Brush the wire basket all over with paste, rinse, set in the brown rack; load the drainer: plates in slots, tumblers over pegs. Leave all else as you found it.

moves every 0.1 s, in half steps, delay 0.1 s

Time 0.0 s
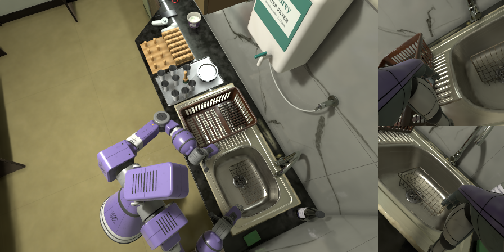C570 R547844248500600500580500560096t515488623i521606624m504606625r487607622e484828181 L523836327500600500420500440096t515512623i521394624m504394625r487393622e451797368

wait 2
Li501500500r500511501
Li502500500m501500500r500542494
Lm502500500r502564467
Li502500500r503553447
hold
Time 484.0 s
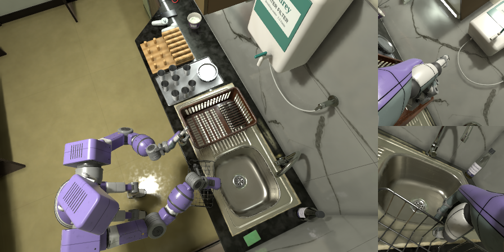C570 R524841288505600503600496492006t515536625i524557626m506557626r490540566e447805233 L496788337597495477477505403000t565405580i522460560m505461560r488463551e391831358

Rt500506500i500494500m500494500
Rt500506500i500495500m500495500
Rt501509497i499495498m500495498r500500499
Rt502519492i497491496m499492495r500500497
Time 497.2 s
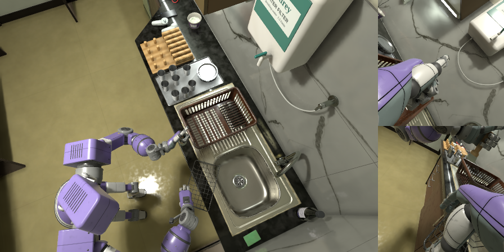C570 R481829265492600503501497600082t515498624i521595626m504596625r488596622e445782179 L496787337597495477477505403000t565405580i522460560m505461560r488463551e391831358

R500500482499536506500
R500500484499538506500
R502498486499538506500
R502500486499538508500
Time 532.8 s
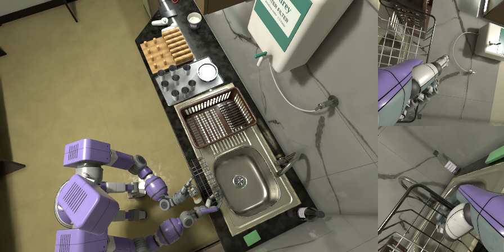C570 R529841273540505592592504460000t514545620i520563624m503555625r486564622e423832204 L501811273565426481448476418000t565405580i522461559m505462558r488464547e410836313

R500512500 L532568516500498500500
L551562524500502498500e536474483
L551548522500504498500e542468485
L538536515502504500500e535472486
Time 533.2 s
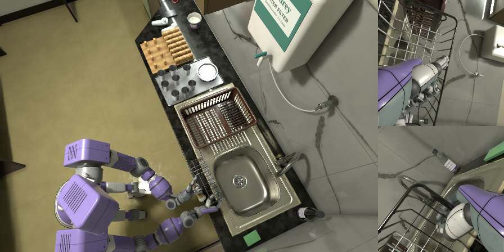C570 R529842273539505592592504461000t514545620i520563624m503555625r486564622e423833205 L509825277563425480447477418000t565405580i522461559m505462558r488464547e417832309

L521526509e521482487
L509520505e509490491
R500502500502500502500 L502520504e503498494
Rt505516492m502482489
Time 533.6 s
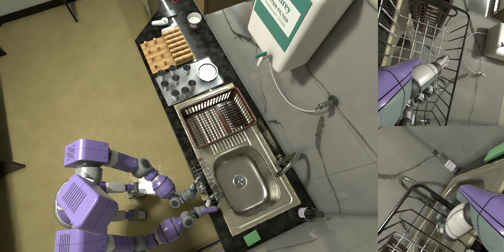C570 R529842273540504592592503460000t514545620i520563624m503555625r486564622e422833206 L512827278564426480446476419000t565405580i522460560m506462558r489464548e420829308

hold
R500502500
Rm500483491 L500516502
L513514508
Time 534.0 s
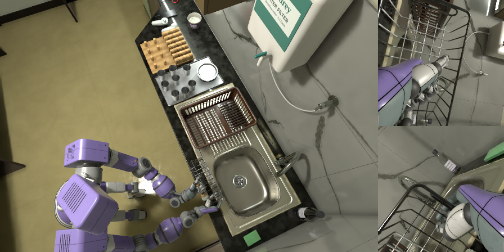C570 R529842273539504592592503460000t515545620i521563624m505555625r487564622e422833206 L512827278565426479446476419000t565405580i522460560m506462558r489464548e420829309

L524510513e524478479
Rm499485492 L528510515e527472476
L522504513e521476477
L498500502e507492495
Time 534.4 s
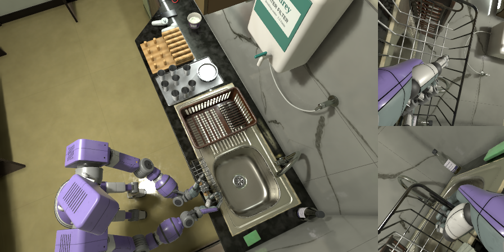C570 R529842273539504592592504460000t516545620i522563624m508555625r487564622e422833205 L518828280564426480446476419000t565405580i522460560m505462558r488464547e424825306

Rm496486493 L477502493502498498500e499504510
L477504491e497506510
Rt505516493i498487496m498484492 Le502500504
Rm502481489 L510502503
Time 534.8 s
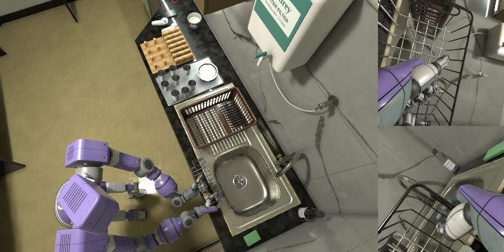C570 R529842273539505592592504460000t514545620i520563624m502555625r486564622e422833205 L514827280563425480447477418000t565405580i522460559m505462558r488464548e424825308

L526500511
L517502508
Rm500483491 L498502498
L481504490
